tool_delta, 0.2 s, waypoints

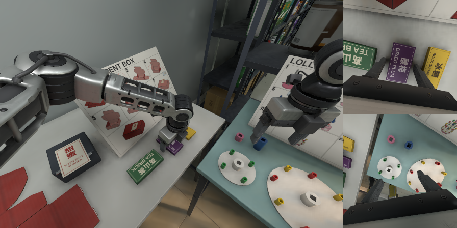R 275 294 213, 0 100 0, 100 0 -5, 92. L -5 448 310, -16 98 13, 66 0 75, 74. Base. Head 3 43. Camera 466, 0 69 73, 100 0 0

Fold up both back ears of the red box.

R499500500500500500500 L504500482500500499500 B500500500
